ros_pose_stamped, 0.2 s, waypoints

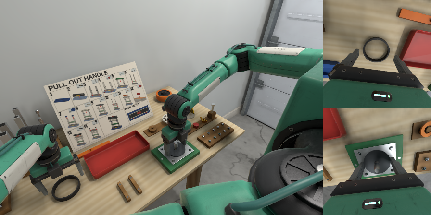R 463 46 39, 1 0 -100, -4 -100 0, 79. L 595 445 47, 0 -1 -100, -4 -100 1, 106. Base. Camera 103 403 598, 64 -51 -58, -64 -77 -2
right_pose: {position: {x: 0.4628, y: 0.0457, z: 0.0387}, orientation: {x: 1.000, y: -0.018, z: 0.007, w: 0.002}}
right_gripper: {position: 0.0794}
left_pose: {position: {x: 0.5950, y: 0.4455, z: 0.0473}, orientation: {x: 1.000, y: -0.021, z: 0.001, w: 0.005}}
left_gripper: {position: 0.1058}
base: {forward: 0.0000, left: 0.0000, turn_left: 0.000}

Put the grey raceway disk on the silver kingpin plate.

right_pose: {position: {x: 0.4629, y: 0.0455, z: 0.0382}, orientation: {x: 1.000, y: -0.014, z: 0.010, w: 0.007}}
right_gripper: {position: 0.0694}
left_pose: {position: {x: 0.5951, y: 0.4455, z: 0.0472}, orientation: {x: 1.000, y: -0.019, z: -0.002, w: 0.001}}
base: {forward: 0.0000, left: -0.0004, turn_left: 0.000}
